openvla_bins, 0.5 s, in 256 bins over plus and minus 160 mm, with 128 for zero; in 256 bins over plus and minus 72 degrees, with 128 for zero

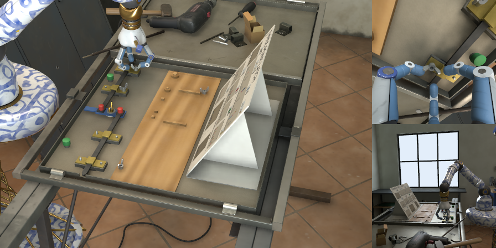R -174 -193 2060, -1 79 61, -98 -13 16, 41, tips 0 -28 132, 25 14 132, -25 14 133. Base. Camera 2024, 1 -80 -61

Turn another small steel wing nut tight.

149 135 118 128 128 128 72 128 128 128 128 128 128 128 128 128 128 128 128
